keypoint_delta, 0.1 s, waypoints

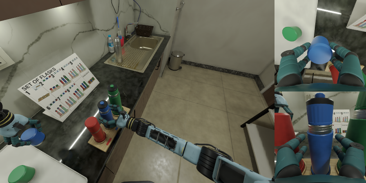R -171 548 333, -92 0 39, 39 0 92, 75, tips 19 -45 131, 19 45 131, -19 45 131, -19 -46 131. L -486 509 198, -1 100 0, 23 0 97, 45, tips 19 29 130, 19 -31 131, -19 -31 131, -19 30 131. Base. Camera 1544, 0 74 68, 100 0 0

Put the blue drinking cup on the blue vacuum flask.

R500499500498503495502501504t500500500i500501500m500501500r500500500 L600443545461500478543500521t499485496i500523493m500524493r500477493 B501500500
